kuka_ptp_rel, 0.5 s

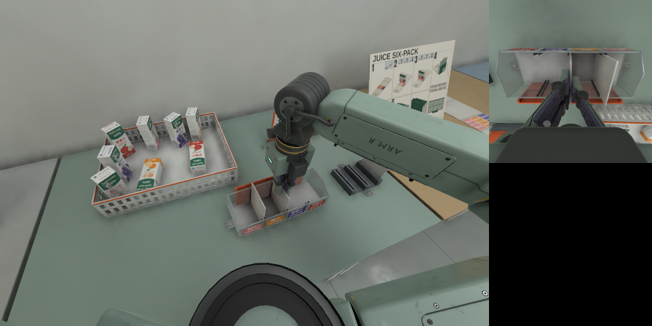R joints 72 106 -69 136 -63 92 31, 531 5 913, 0 0 -100, -59 81 0, 2. Torso joints 595. Base. Head 15 48. Camera 232 20 1323, 65 17 -74, 26 -97 0

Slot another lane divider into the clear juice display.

PTP_REL {A1 -0.01, A2 -0.21, A3 -0.52, A4 0.31, A5 -0.53, A6 -0.29, A7 -0.14}
GRIP(12.2)
